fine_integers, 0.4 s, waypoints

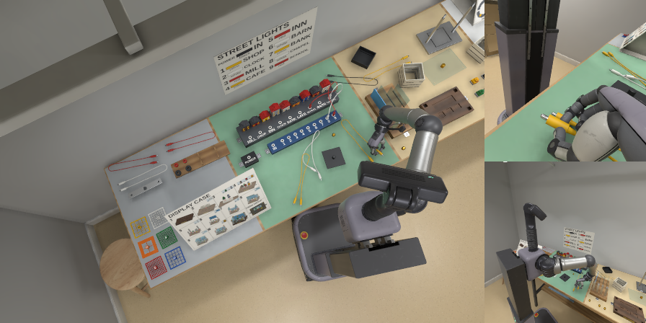R 338 -239 36, -54 -22 -82, -39 92 1, 1, tips 14 28 90, 16 47 91, 5 37 53, -9 36 47. Base. Camera -34 352 1687, 28 3 -96, -21 -97 -9
33817,-23931,3576,5003,-24804,1522,104,1449,2836,9021,1556,4672,9149,542,3729,5302,-865,3590,4663,0,0,0

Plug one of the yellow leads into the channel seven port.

37364,-20641,3941,3794,-27933,225,32,1593,3808,8577,1713,3771,8614,542,3731,5293,-863,3595,4653,-8,0,0
